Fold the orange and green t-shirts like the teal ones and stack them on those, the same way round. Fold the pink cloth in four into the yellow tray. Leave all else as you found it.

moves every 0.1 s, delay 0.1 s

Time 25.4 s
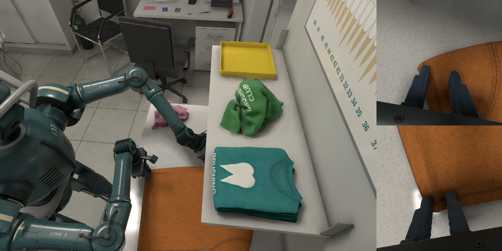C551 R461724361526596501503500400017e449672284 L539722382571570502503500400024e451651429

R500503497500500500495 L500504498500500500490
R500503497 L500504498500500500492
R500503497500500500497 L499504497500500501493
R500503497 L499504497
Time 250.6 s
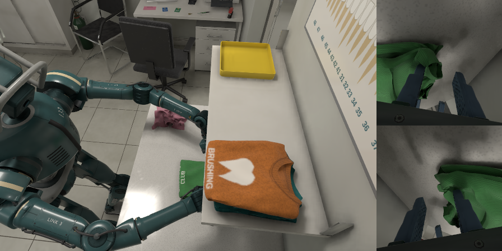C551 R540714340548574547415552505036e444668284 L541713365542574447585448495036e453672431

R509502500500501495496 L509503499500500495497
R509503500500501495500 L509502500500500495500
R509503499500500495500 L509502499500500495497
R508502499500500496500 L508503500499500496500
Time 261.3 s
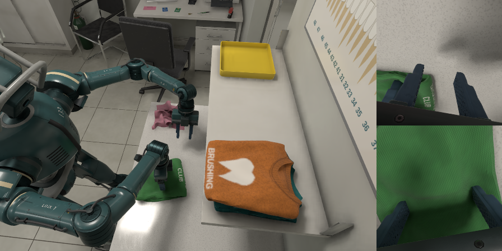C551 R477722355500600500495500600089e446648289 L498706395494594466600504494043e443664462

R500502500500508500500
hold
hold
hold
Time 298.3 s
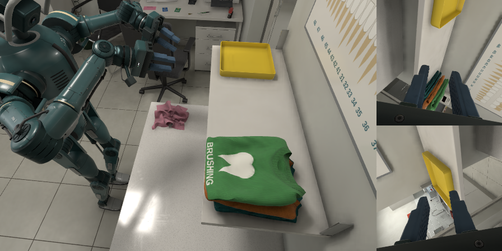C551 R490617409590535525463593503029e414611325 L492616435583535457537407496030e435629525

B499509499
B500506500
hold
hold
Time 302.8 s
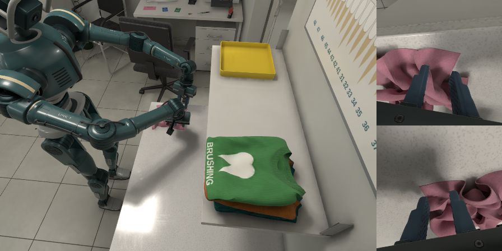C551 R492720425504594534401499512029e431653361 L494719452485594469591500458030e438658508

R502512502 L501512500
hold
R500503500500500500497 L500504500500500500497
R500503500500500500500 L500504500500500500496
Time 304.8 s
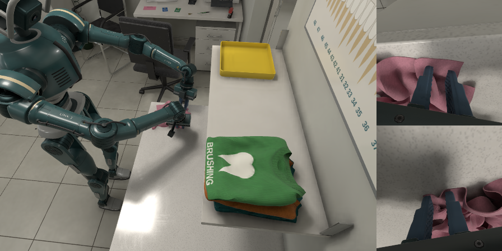C551 R493724426505594534401500512019e431655364 L495723452485594469591500458019e438659506

hold
R500503500500500500497
hold
hold
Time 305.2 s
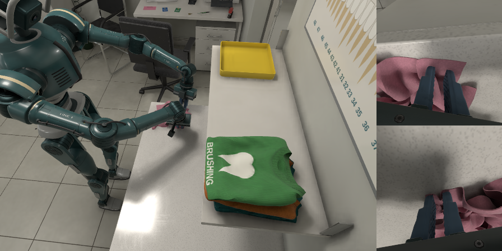C551 R493724426505594534401500512012e431655364 L495723452486594469591500458014e438659506

hold
R500503500500500501497 L501504500500500500496
hold
hold
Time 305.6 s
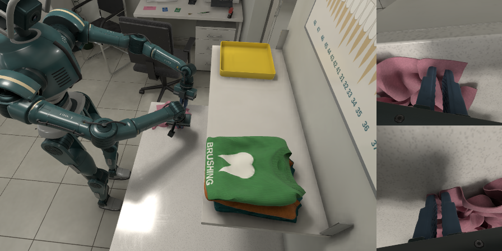C551 R493724426504594534401500512008e431655364 L495723452486594469591500458010e438659506

hold
R500503499499500500497 L500504500500500500497
hold
hold
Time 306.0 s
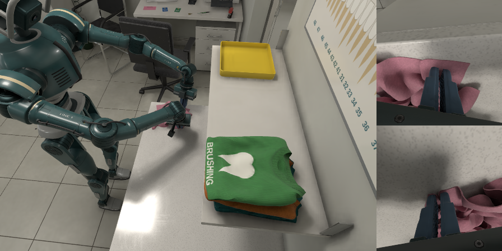C551 R493724426504594534401500512006e431655364 L495723452486594469591500458004e438659506

hold
L500504500500500500495
R500503499500500500490
hold
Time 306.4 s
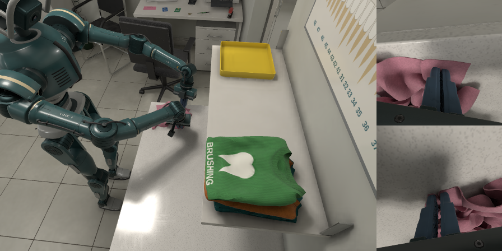C551 R493724426504594534401500512005e431655364 L495723452485594469591500458002e438659506

hold
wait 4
R500497497 L501499500500498500500
R499490494 L501494500500497500500
R499483491 L501488499500496500500
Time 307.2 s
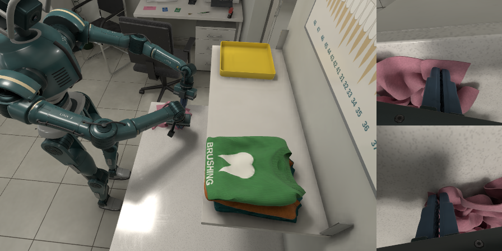C551 R493723426504594534401500512004e431655363 L495723452486594469591500459002e438659506

R498480489 L499483499500496500500
R497479487 L499481499500495500500
R497479486500499501500 L499481498500494500500
R496479484 L499479497500494500500
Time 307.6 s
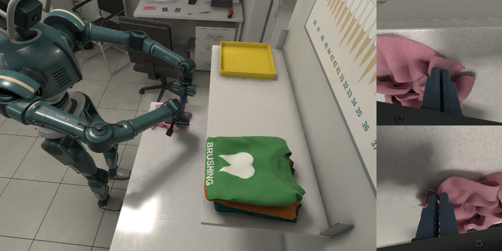C551 R492716421505594534401501512004e431651357 L495717452488594468593500464002e438657510

R495478482500498500500 L497479498500493500500
R494478480e495486480 L496479497500493500500
R494479480500499500500e493487480 L495479497500493500500
R493481480500499500500e493489481 L494479496500493500500
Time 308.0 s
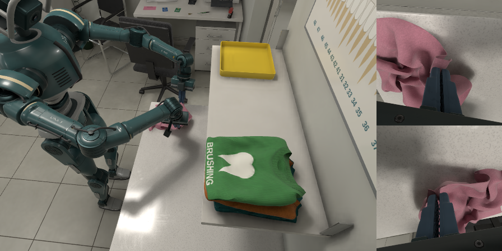C551 R490706413504594534400501510004e429646349 L493707451491594467597500475002e438654514

R492483480500498501500e492491482 L493481497500493500500
R492485479 L493483496500494500500
R493486480500499500500 L493484497500495500500
R494488483500499500500 L493486497500496500500
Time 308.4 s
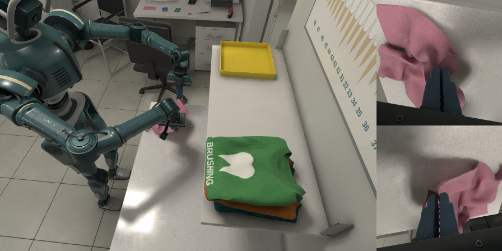C551 R487699404503594534400500508004e426642341 L491699449495594466599500484001e438652518

R495491486 L494489497500496501500
R497496492 L497494498
R499499496
hold
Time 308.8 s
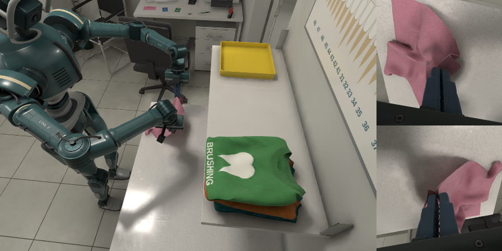C551 R485696400502594534400500507004e423640337 L489695448495594466599500488001e437650520

hold
hold
hold
hold
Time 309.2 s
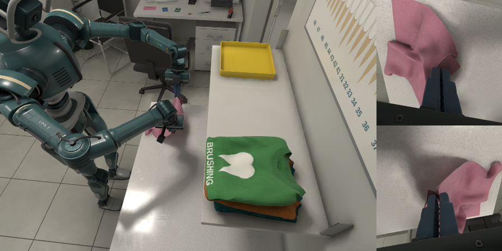C551 R485696399502594534400500507004e423640336 L489695448495594466599501488001e437650520

hold
hold
hold
R500505498 L499505498500499499500
R499510495 L499511495
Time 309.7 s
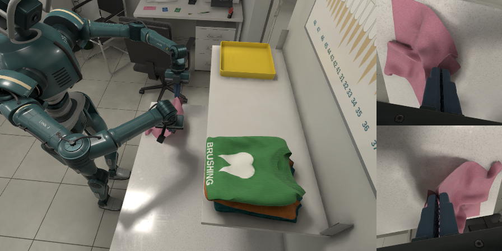C551 R485696399502594534400500507004e423640336 L489695448495594466599501488001e437650520

R499514492 L499515492500498500500
R499516490 L498516490500498500500
R500517489 L497517488500497500500
R499517487 L497518487500497500500
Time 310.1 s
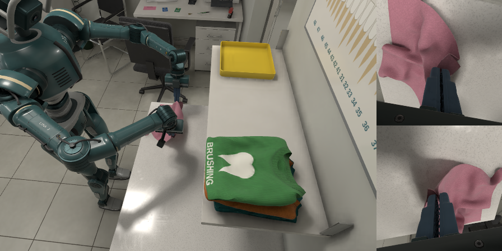C551 R485700397502594534400500507004e422642335 L488700446497594466600500490001e437653518

R499517486 L496519485
R498518484 L495519484
R498519483 L494518482
R499518481 L493518481
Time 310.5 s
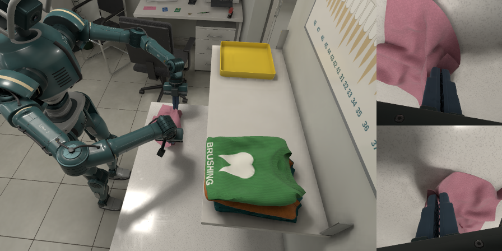C551 R485708391502594534400500507004e420646333 L487708439497594466600500493001e437656514

R498516480 L492516480
R498514479 L492515479
R498512478 L493513479
R499510478 L493511478
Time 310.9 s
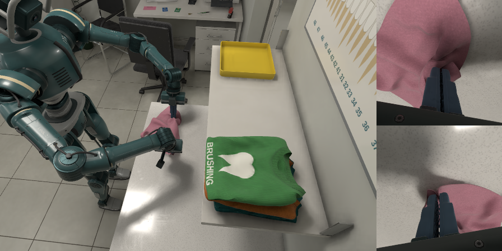C551 R484715383502594534400500507004e417649330 L484715431497594466600500493001e438660508

R499508479 L494508478
R498507479 L495507479
R498505480 L495506480
R499504481 L495505481
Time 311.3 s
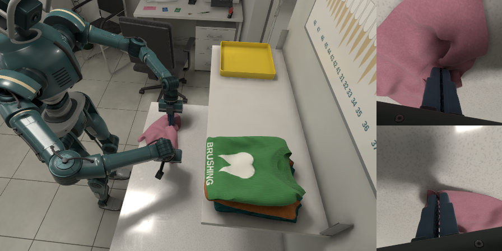C551 R484719374502594534400500507004e414650328 L481719422497594466600500493001e438662501

R499503484 L496503483
R499502487 L497502486
R499501492 L499501491
hold
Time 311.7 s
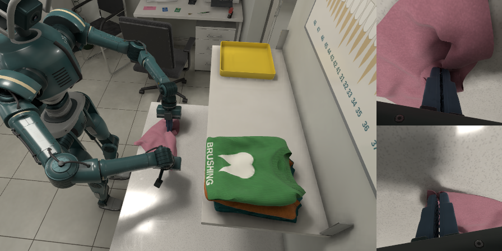C551 R483720367502594534400500507004e412650326 L479721414497594466600500493001e438662495

L500500500
hold
hold
L500500500500499500510
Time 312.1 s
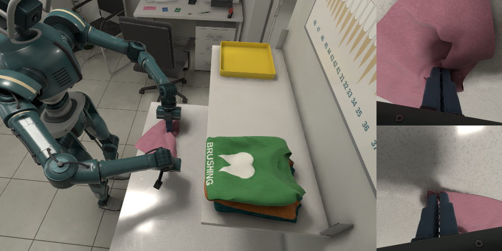C551 R483720366502594534400500507004e412650326 L479721414497594466600500493001e438662495

L500500500500499500506
L500499500500500500508
hold
L500497501500500500514
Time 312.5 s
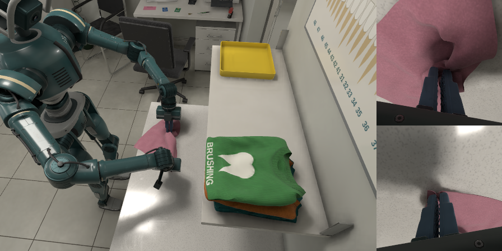C551 R483720366502594534400500507004e412650326 L479721414498594466600500494006e438662495

L499496501
L498494502500500500504
L498491502
L497487503
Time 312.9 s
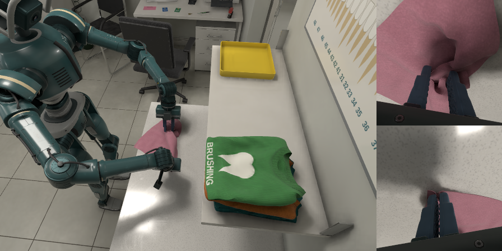C551 R483720366502594534400500507004e412650326 L479719414498594466600500493024e438662496

L495481504
L494477505500500500504
L493474505
L493475505
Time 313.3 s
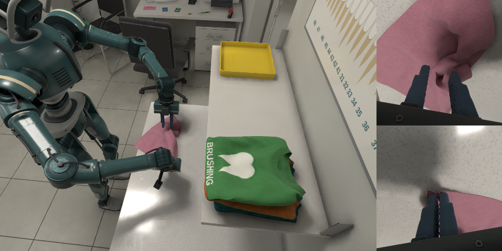C551 R483720366502594534400500507004e412650326 L477712416498594466600500494028e439659499

L494476505
L495482504
hold
L499498500500500500503
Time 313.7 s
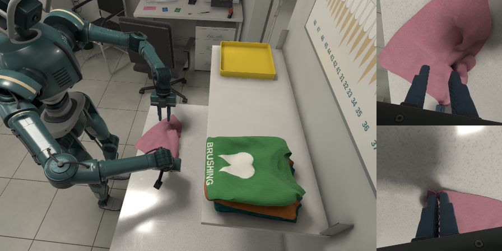C551 R483720366502594534400500507004e412650326 L474702418498594466600500493028e440655503

L500500500500500500503
L500500500500500500503
hold
hold
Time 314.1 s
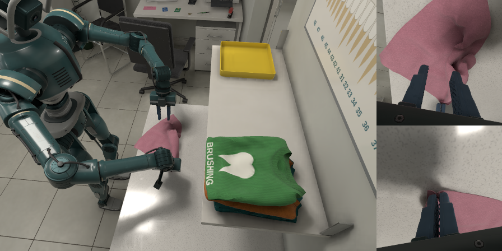C551 R483720366502594534400500507004e412650326 L474701418498594466600500494031e440655504

R504500499501499499500 L501501503500502500500
R507500499501498498500 L501502506500504500500
R510501499500497498500 L502503509500506501500
R511501499500496498500 L503503510500507501500
R513500499500496497500 L504503511500508500500
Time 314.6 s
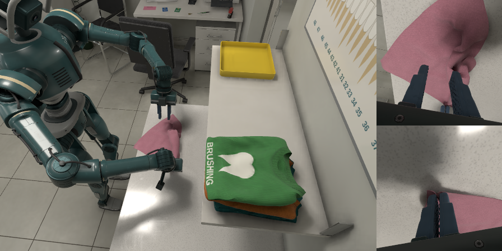C551 R486721366503594534400502504004e413651327 L475702420496594466599500489031e440655505

R513500498500496497500 L503503512500508500500
R514501498500496497500 L503503513500509500500
R515501498500496497500 L504504513500509500500
R516501498500496497500 L504504513500509500500
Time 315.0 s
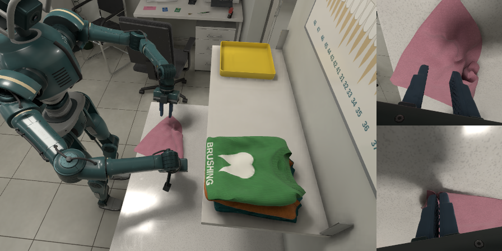C551 R491721365505594535400505498004e416652331 L476703425492594467597500477031e439655507

R516501498500496497500 L504504514500509500500
R515501498500496497500 L504503514500509500500
R514501498500496497500 L503503513500509500500
R513500498500496497500 L503503512500508500500
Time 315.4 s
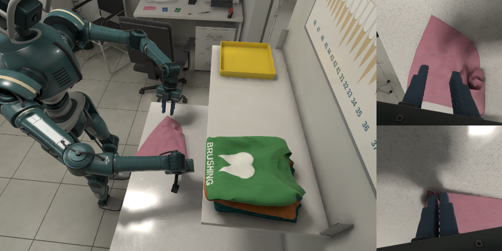C551 R497721364506593536401509492004e421652338 L478705431488594468593500464031e439655509

R512500498500497497500 L503503510500507500500
R511500498499497497500 L503502509500506500500
R509501499 L502502508500505500500
R505500500500499499500 L501501505500503500500
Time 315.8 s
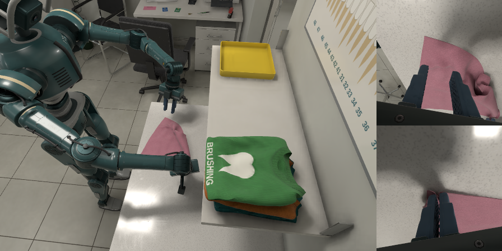C551 R502721363508593536402513487004e424653344 L479706435485594469589500454031e439655510

hold
R500500499
hold
R500500500500500500510
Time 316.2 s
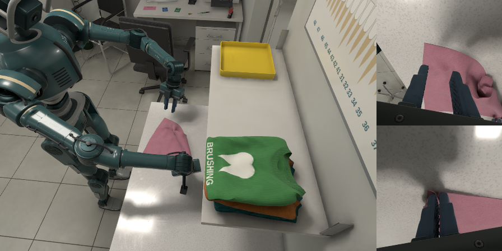C551 R504721363508593536402514486004e426653346 L479707436484594470588500452031e439655511

R500500500500499500505 L500501499501500500500
R500499500500500500507 L499502499
R500498500500500500500 L499502499501500500500
R500497500500500500514 L499503499
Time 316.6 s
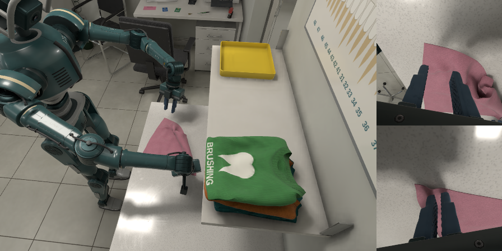C551 R504721363508593536402514486009e426653346 L479707436484594470588500452031e439655510

R500496500 L498503499501500499500
R500494500 L498504499502500499500
R498488500499502501500 L498504499
R495481500498504502505 L498504498501499499500
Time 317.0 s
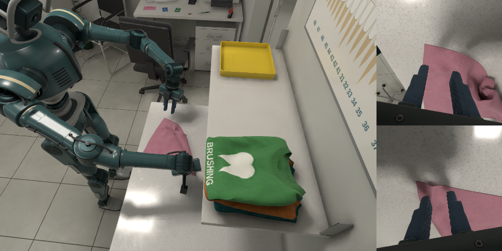C551 R504719363508593536402514486023e425652345 L478708436485595472588500452031e439655510

R491477500497504502500 L497504498501499499500
R487476501497505502500 L497504498502499499500
R482482504498506503500 L498504498502500499500
R478489506498508503500 L498504498
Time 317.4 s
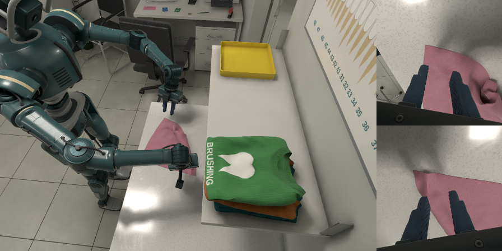C551 R501712363508594532401512490028e422647337 L477710435486595473588500453031e439656509

R470495510498509503500e480490474 L498505498501500499500
R463496514498509503503 L498505498502499499500
R459496516499509504500 L497505498502499499500
R459497516499509504500 L497504499
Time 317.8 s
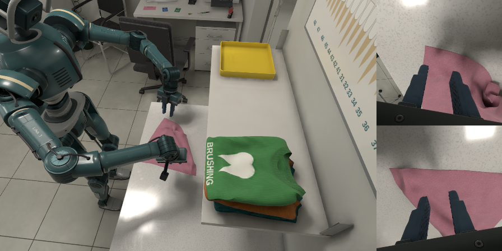C551 R489707367509596528400508504031e414643326 L477712434487596476589500453031e439656508

R462499514498508503500 L498504499501500499500
R466501513498507503500 L498504499502500499500
R470503511499506503500 L498504498502500499500
R472506510499506502500 L498504498502499499500
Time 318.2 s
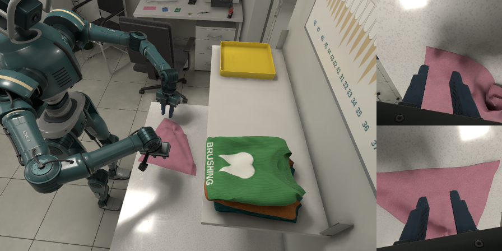C551 R473707373508597525401504515031e406641319 L475714434489597478589500454031e439657508

R474509509498505502500 L498504499
R476511508498504502500 L498504499
R478513507499504502500 L499504499501500500500
R480514506499504502500 L499503499502500499500
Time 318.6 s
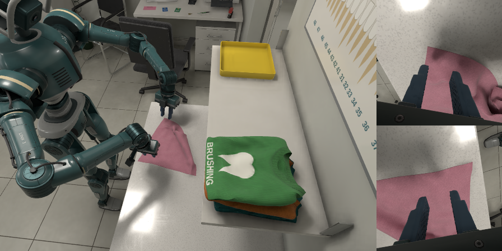C551 R462710377507597522403502523031e402642316 L475715433490597479589500455031e439657507

R482514505499504501500 L499502499
R484513505499503501500 L499502499
R490508503500502501500
hold
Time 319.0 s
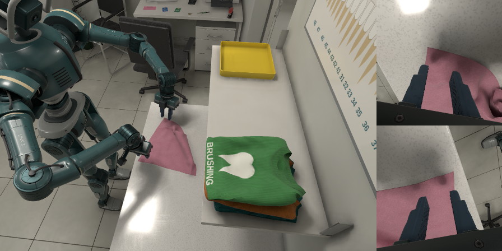C551 R454716379507598520404501528031e399644315 L474716432491598481589500455031e439657506

hold
hold
R501505501 L500504500
R502510501 L501509499
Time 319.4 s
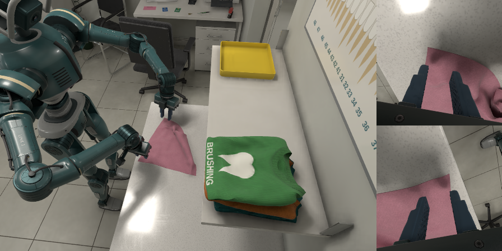C551 R453717379506598520404500529031e399644314 L474717432490598481589500455031e439658506

R503515500 L501513499
R504516500 L502515499
R502515501e505503504 L501514500
R502512501 L501511500
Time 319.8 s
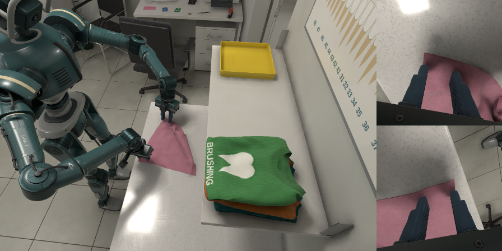C551 R454722379506598520404500529031e400647316 L475721432490598481589500455031e438660505

R502506500 L501506500
R500503499499500500497 L500502500500500500497
L500502500
hold
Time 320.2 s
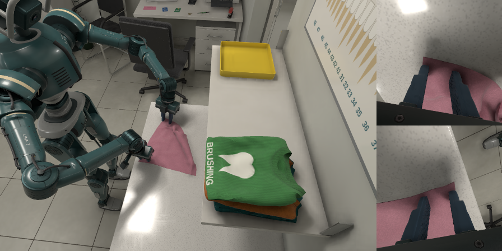C551 R455725380507598520404501529028e401647317 L475724432491598481589500455030e438660504

hold
hold
R500502499500500501497 L501502500501500500497
R501502499500500501492 L501502499501500500492
hold
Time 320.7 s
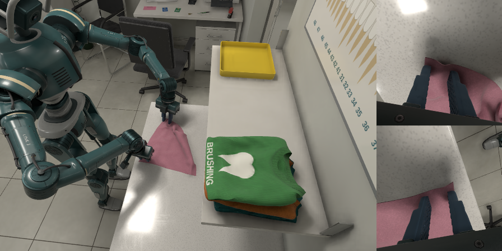C551 R455725380506598520404500529021e402647317 L475724432491598482589500455021e438660504

R501502500500500500495 L501502500500499500495
hold
R501502499500500500495 L501502500500500501495
L502502499
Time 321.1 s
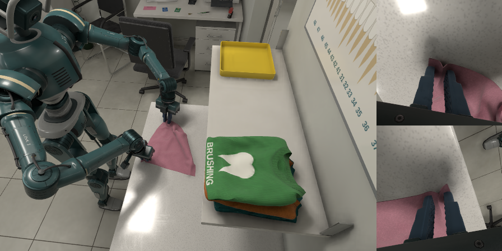C551 R455725380506598520404500529011e402647317 L475724432491598481589499455011e438660504

R501502499500500500497 L502502499500500500497
hold
R501502499500501501495 L501502500500500500495
hold
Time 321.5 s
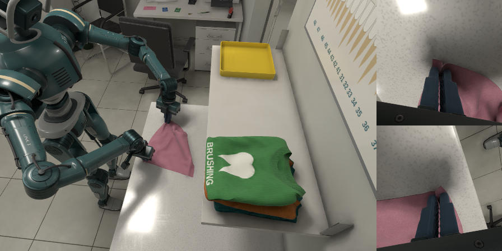C551 R456724379507598520404501529003e402647317 L476724431491598481589500455003e438660503

R502503499500500500500 L502502500
hold
hold
hold
R501494500500501500500 L500494501500497500500
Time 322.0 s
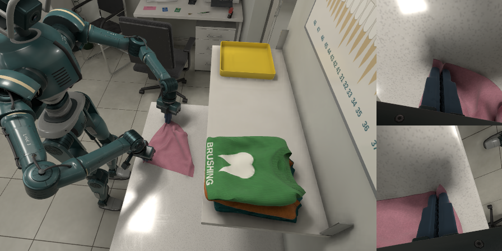C551 R456724379506598520404500529002e402647317 L476724431491598481589500455002e438660503

R502485500500502500500 L499485502500495500500
R502476501500503500500 L499475504500493500500
R502472501500503500500 L498471504500492500500
R503469502 L498468505500492499500
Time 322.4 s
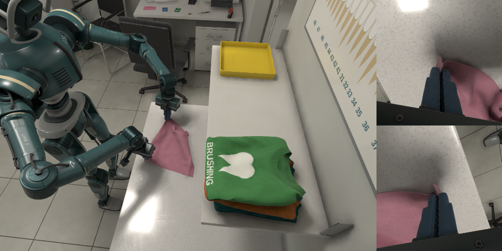C551 R457718379507598520405501532002e402645316 L476717432492598481592500462002e439658505

R504467503499499499500 L497467506499494498500
R504464504499497497500 L496464508499495497500
R504463506499495497500 L495463508499495497500
R505462506499495496500 L494461508499494497500
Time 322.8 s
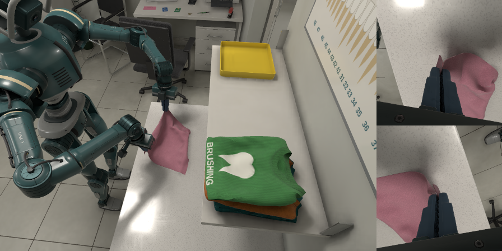C551 R458703381510598519405504530002e401640315 L474702435498598479595496470002e439652512

R505461507499494496500e505482502 L494461509499494497500
R504460507499494496500 L493460510499495496500
R502459508499494497500 L493459510499495496500
R501459508499495497500 L492459510499495496500
